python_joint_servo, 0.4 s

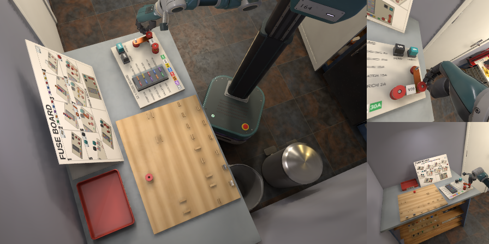R joints -26 0 60 122 4 -75 31, 140 -534 60, 0 0 -100, 14 -99 0, 0, tips 9 50 119, 23 56 124, 6 58 125, -10 42 57, -22 41 51. Torso joints 871. Base. Camera 796 -244 1045, -32 -2 -95, -31 95 8
arm.servo_j([-0.452, -0.002, 1.050, 2.128, 0.064, -1.307, 0.546])
arm.gripper.move(0.000)
arm.move_thumb(0.009, 0.050, 0.119)
arm.move_index(0.023, 0.056, 0.124)
arm.move_middle(0.006, 0.058, 0.125)
arm.move_ring(-0.010, 0.042, 0.057)
arm.move_little(-0.022, 0.041, 0.051)
torso.move(0.871)
base.move(0.000, 0.000, 0.000)

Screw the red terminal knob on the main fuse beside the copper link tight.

arm.servo_j([-0.529, 0.032, 1.052, 2.159, 0.221, -1.272, 0.434])
arm.gripper.move(0.042)
arm.move_thumb(0.017, 0.016, 0.125)
arm.move_index(0.024, 0.073, 0.125)
arm.move_middle(0.007, 0.072, 0.126)
arm.move_ring(-0.010, 0.041, 0.063)
arm.move_little(-0.021, 0.040, 0.057)
base.move(0.000, 0.000, 0.001)
